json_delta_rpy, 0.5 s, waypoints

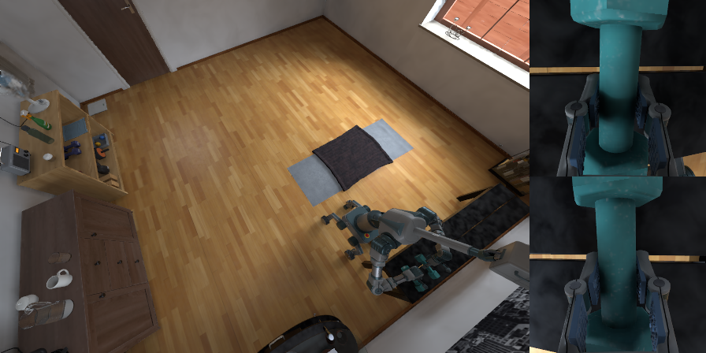R 524 -16 505, 41 24 -88, 0 -97 -26, 30. L 518 149 506, 30 -27 -92, -1 -96 28, 30. Base. Camera -210 -958 2246, -37 18 -91, 50 87 -3

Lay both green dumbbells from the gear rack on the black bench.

{"right": {"position": {"x": 6.9, "y": 12.2, "z": -30.0}, "rotation": {"roll": 0.0, "pitch": -0.6, "yaw": -0.4}, "grip": 0.00}, "left": {"position": {"x": 7.9, "y": 13.9, "z": -30.0}, "rotation": {"roll": 0.6, "pitch": -0.4, "yaw": -0.1}, "grip": 0.21}, "base": {"forward": 0.2, "left": 0.0, "turn_left": 0.0}}
